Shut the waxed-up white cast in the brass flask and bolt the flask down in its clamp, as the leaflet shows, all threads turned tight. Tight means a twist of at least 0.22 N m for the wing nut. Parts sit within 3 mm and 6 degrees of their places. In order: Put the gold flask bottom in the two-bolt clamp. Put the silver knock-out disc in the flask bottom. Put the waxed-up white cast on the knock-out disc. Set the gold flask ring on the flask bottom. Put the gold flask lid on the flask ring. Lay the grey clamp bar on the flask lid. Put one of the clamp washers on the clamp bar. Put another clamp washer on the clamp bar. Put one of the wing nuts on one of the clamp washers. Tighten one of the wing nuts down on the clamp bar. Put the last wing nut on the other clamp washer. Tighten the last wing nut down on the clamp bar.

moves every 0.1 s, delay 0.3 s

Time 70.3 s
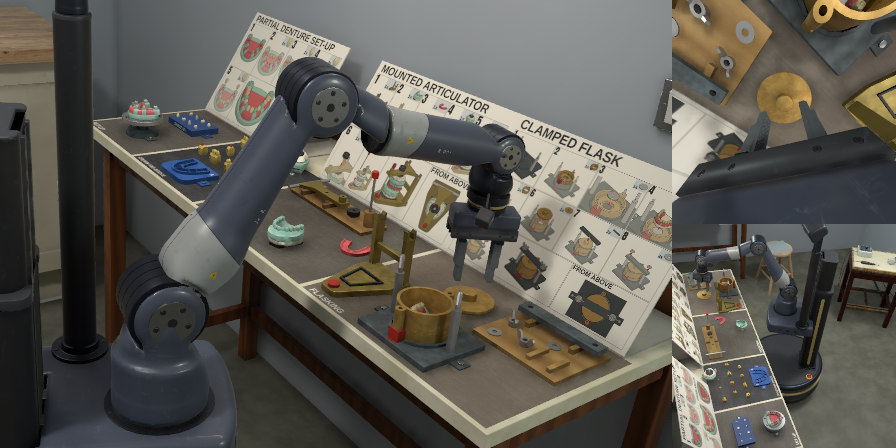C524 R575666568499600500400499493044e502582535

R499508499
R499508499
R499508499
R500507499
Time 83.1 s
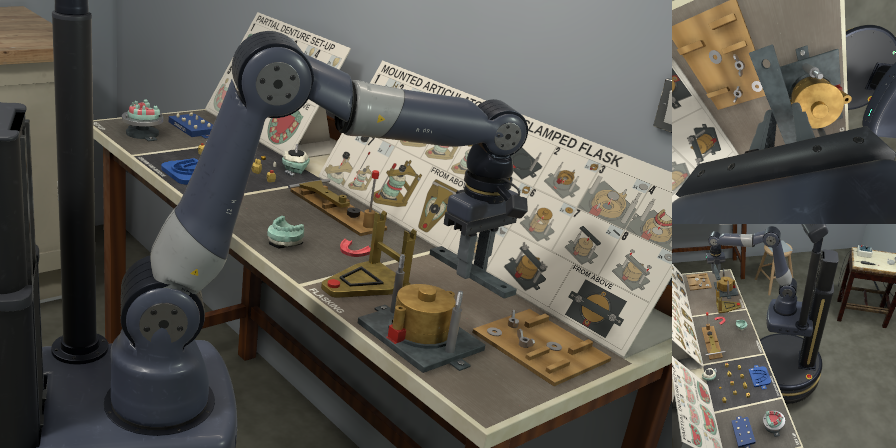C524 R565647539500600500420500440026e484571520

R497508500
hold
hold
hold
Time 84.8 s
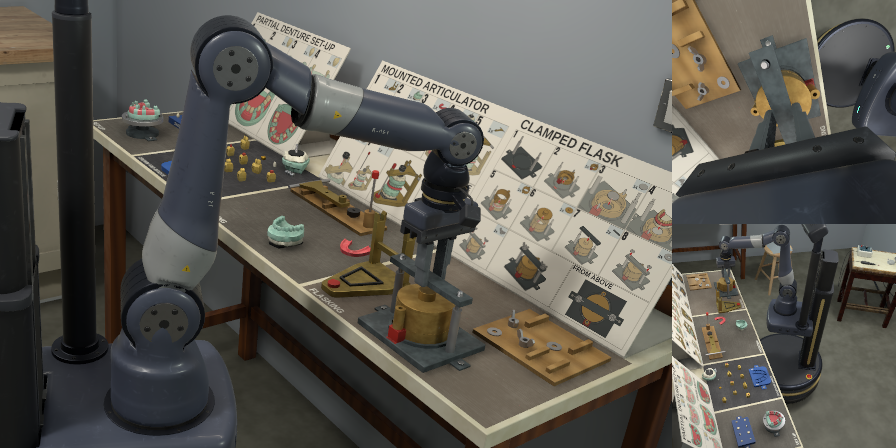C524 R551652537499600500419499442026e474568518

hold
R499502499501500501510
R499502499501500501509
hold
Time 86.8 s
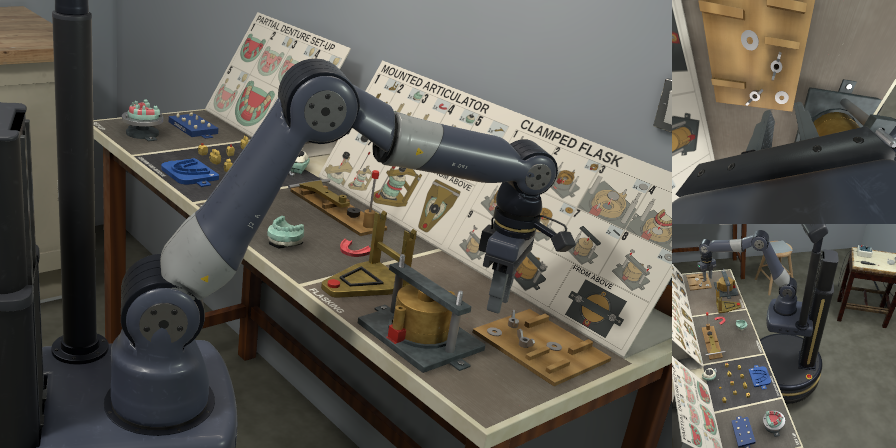C524 R582664542498600500455499411032e503580524

hold
hold
R499502500
R499505499
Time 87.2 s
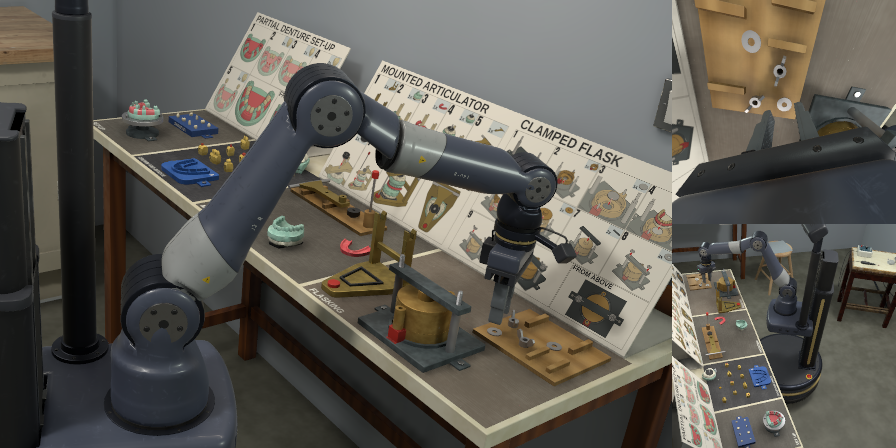C524 R582667542499600500456500410032e505582524

R499506499
R499506499
R499507500
R499507500
R499507499
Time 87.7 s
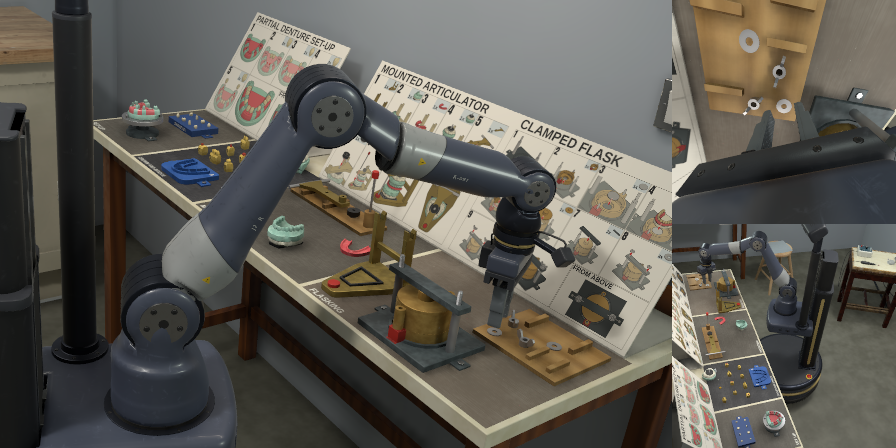C524 R582669542499600500456500410032e505582524

R499506499
R500506499
R500505500
R499503500
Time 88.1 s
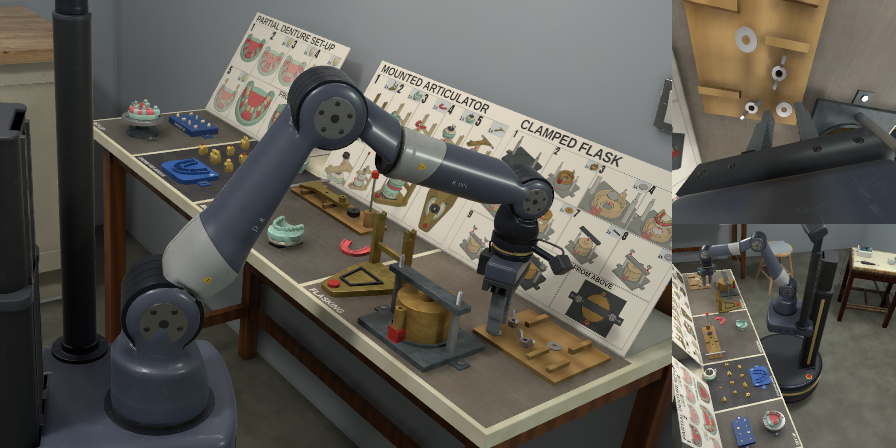C524 R582672542499600500456500410032e506583525

hold
hold
R499500499500500501468
hold
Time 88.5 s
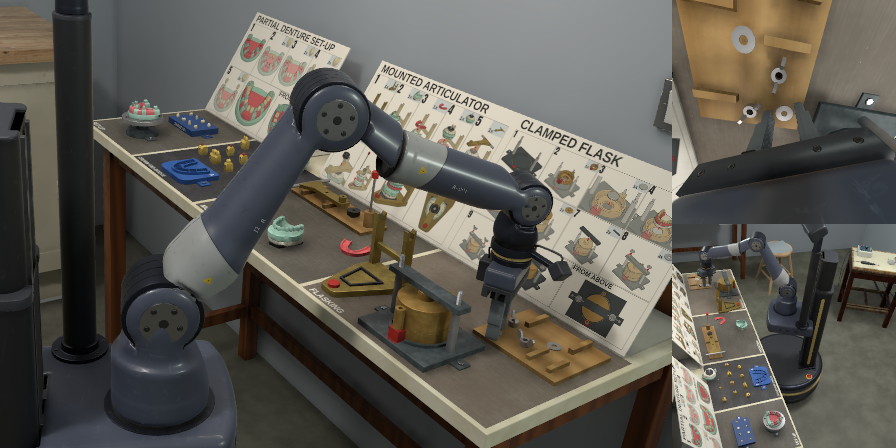C524 R582674542499600500456500410032e507583525

R499500499500500500500
hold
hold
R499498499
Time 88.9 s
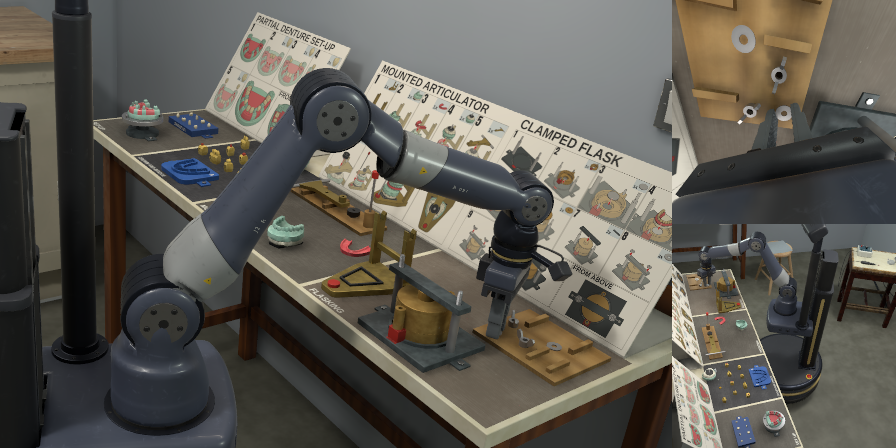C524 R582674542498600500456500410022e507583525

R499495499
R500492500
R500491500
R499492500
R499492499
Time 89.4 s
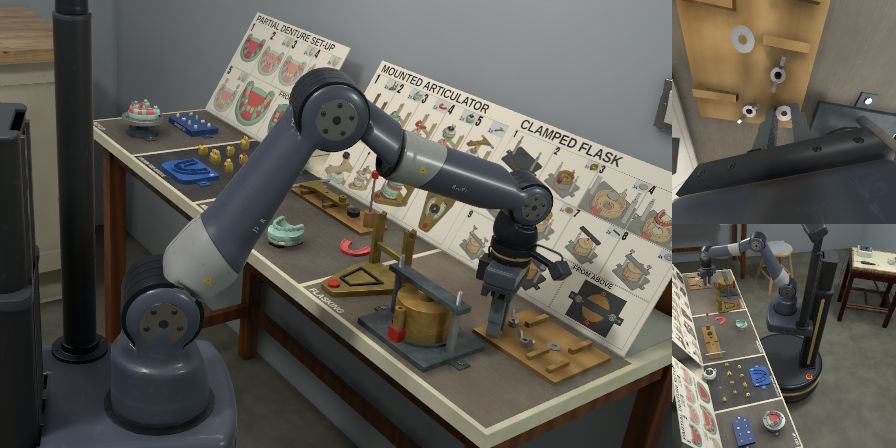C524 R582674542498600500456500410021e506583525

R499492499
R499492500
R499492500
R500493500
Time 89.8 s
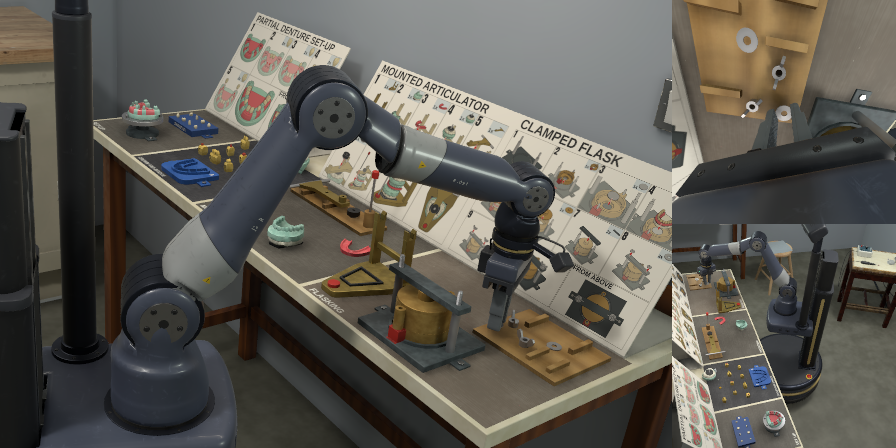C524 R582670542499600500456500410021e505582525

R500496499
hold
hold
hold
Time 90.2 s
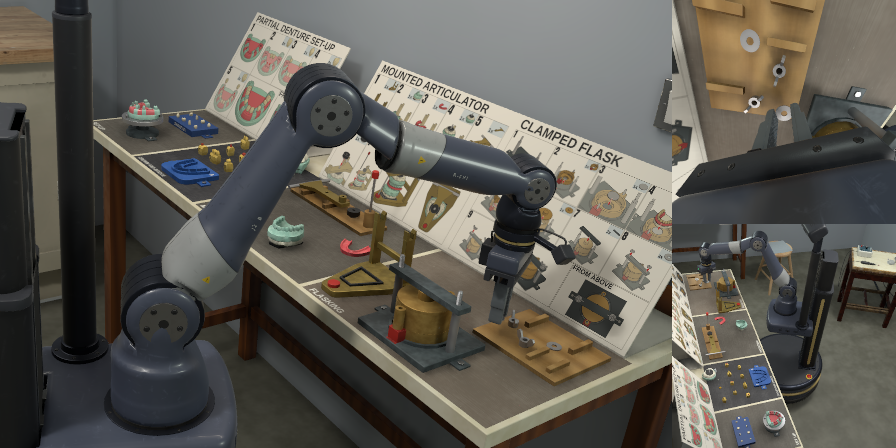C524 R582667542499600500456500410021e505582524

hold
R499493500
R498485499
R494474495
R488467490
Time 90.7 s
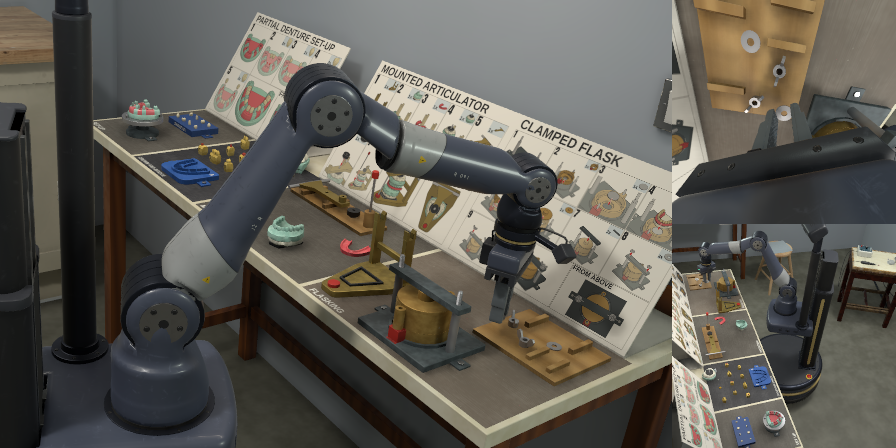C524 R582667542498600500456499410021e505582524

R480465484
R474467480
R470470476
R468473474
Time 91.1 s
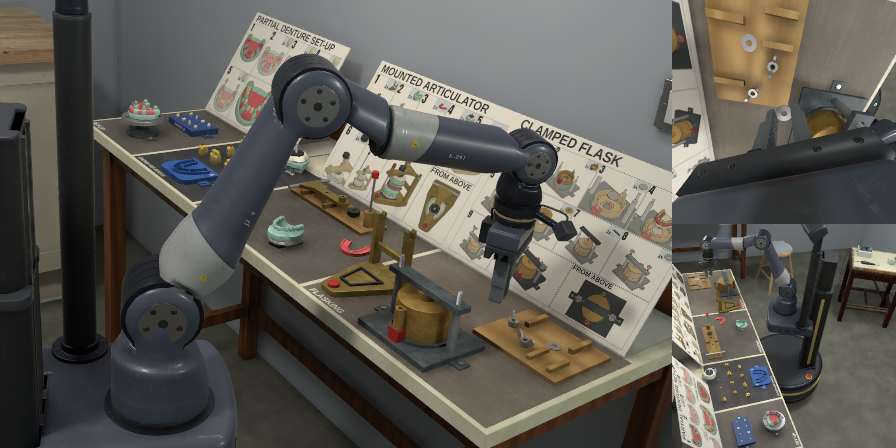C524 R579655539499600500456500410021e500579523

R470484476
R474496479
R484506487
R494510495
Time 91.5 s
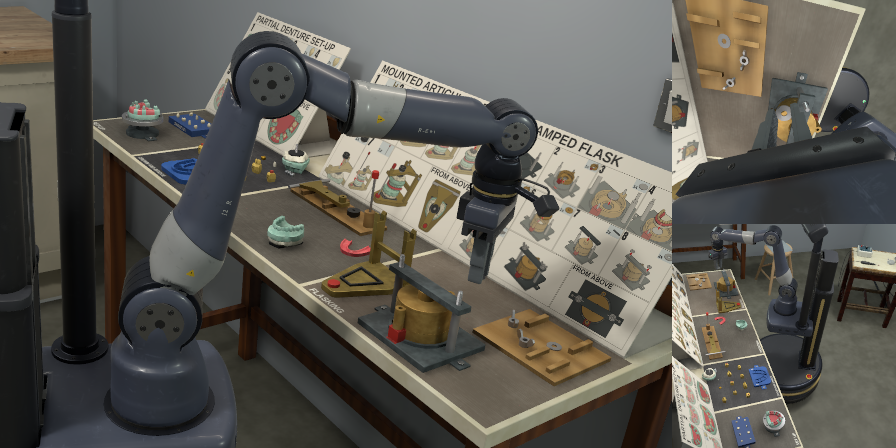C524 R565643527499600501456500410021e483570517

R499508499
hold
hold
hold
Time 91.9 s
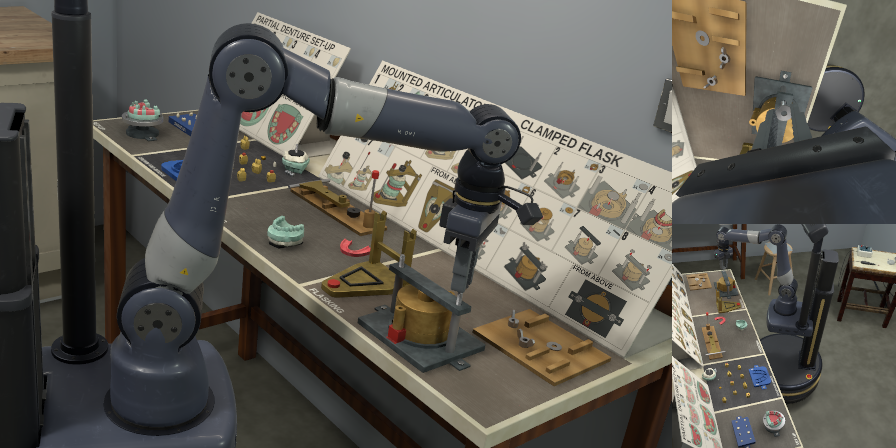C524 R561646524498600500456500410021e480569515

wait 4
R500501500
R500502500
R500503500
R500504500
R500506499500499500500
R499507499
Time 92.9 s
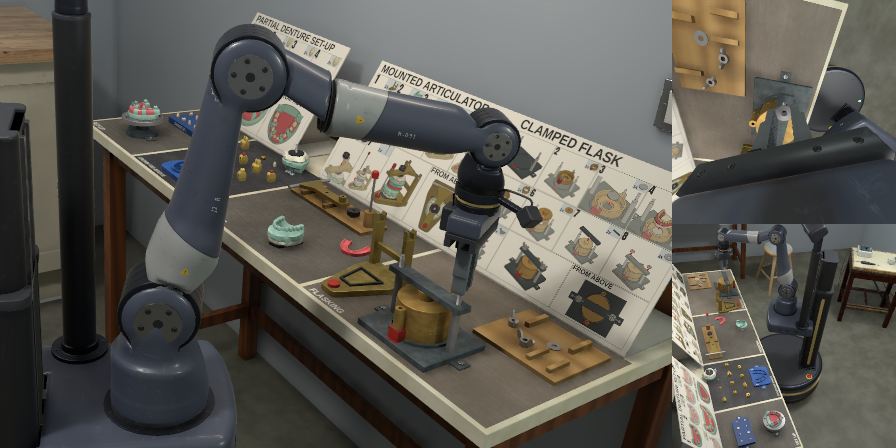C524 R561647524499600500456500410021e480569516

R499507499
R500507500
R500507500
R499506500
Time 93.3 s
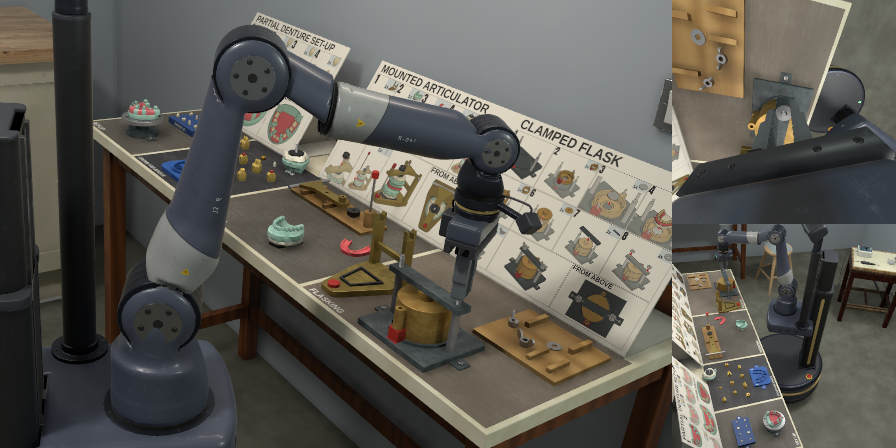C524 R561649524498600500456500410021e481570516

hold
R500501500
hold
hold
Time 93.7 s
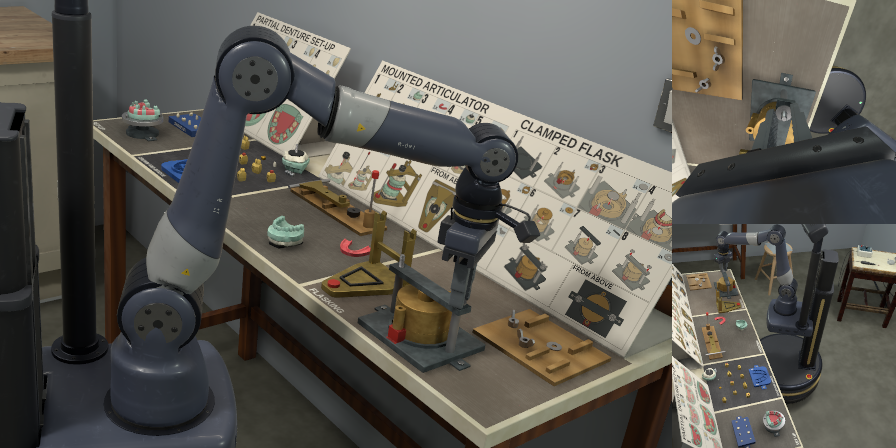C524 R561652524498600500456500410021e481570516

R499499499500500500510
hold
hold
hold
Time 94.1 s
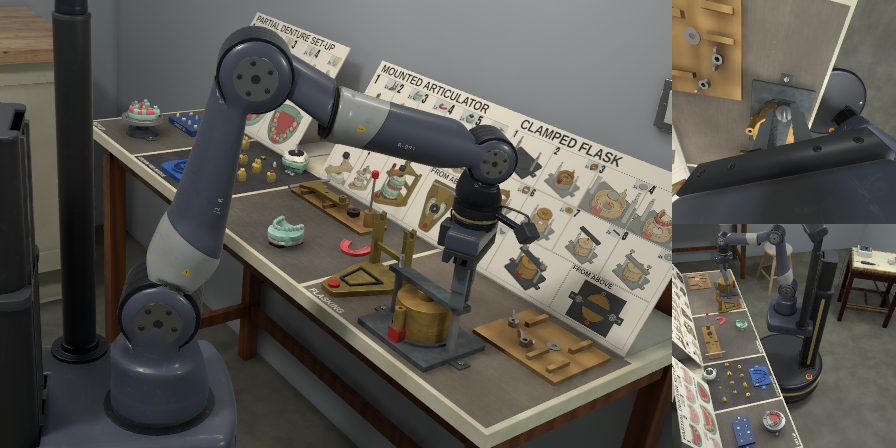C524 R561653524498600500456500410023e482570516

R500499500
R500493500
R502486500
R510480502500496500500
R521480504500491500500
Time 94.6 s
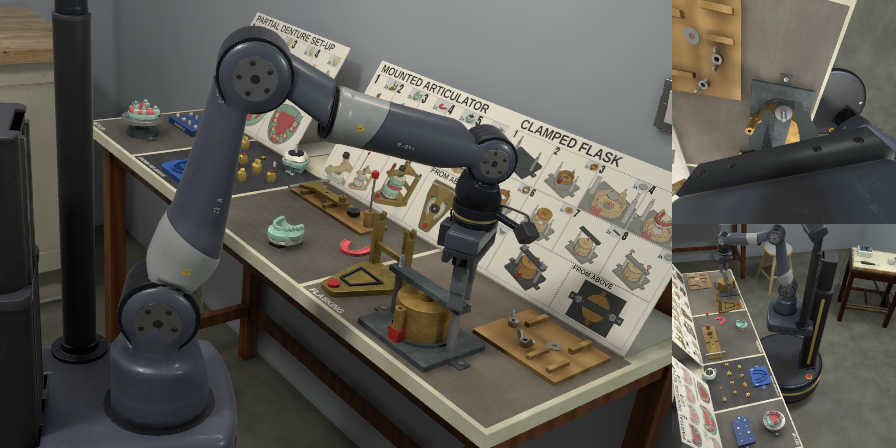C524 R561652524498600500456500410031e481570516

R534493507500488500500
R543509509500487500500
R545520509500486500500
R544524509500486499500
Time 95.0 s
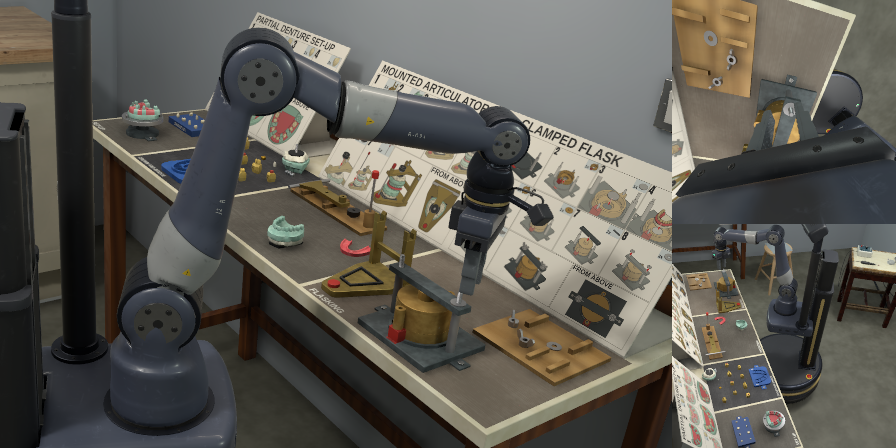C524 R566645525499600500462500407031e484571516

R542526509500487499500
R542526509500487500500
R539526508500487500500
R533525507500487499500
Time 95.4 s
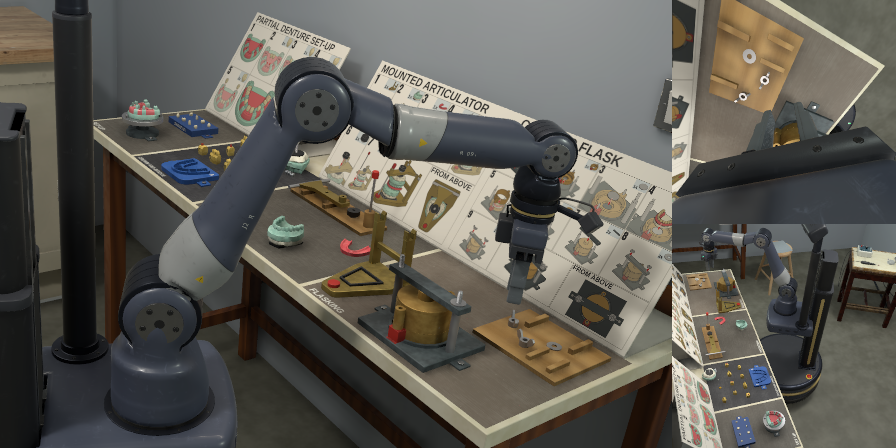C524 R585652530498600500482500402031e503580519

R522520504500490499500
R511515502500494499500
R504507501
hold
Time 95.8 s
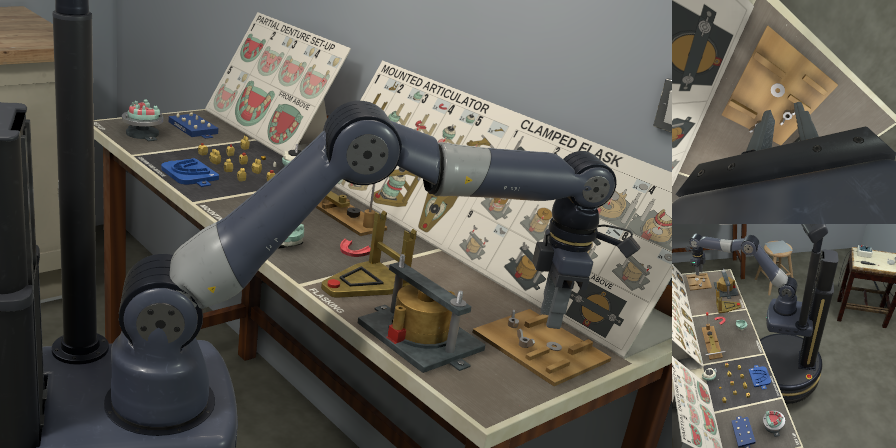C524 R602663535498600500502500400031e520594523

hold
R499500499
hold
R499502499501500500500
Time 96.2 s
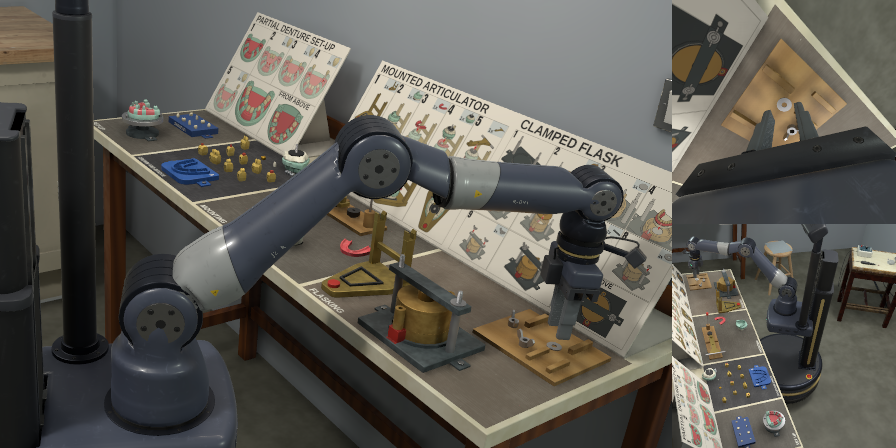C524 R605667536499600499507500400031e523598523

R499504500
R499506500
R499506500
R499506499
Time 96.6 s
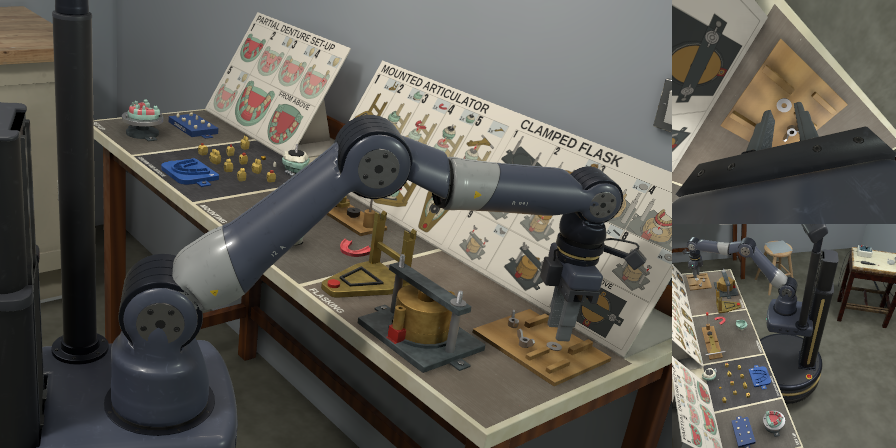C524 R605668535499600500507500400031e523598523

R499507499
R499507500
R499506500
R499506500
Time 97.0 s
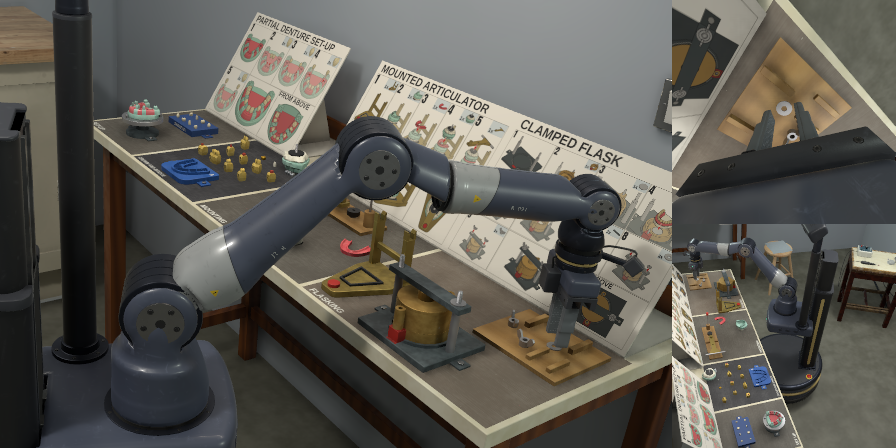C524 R605671535499600500507500400031e523598523

R500505499
R500503499
R499501499500500500469
R499501500
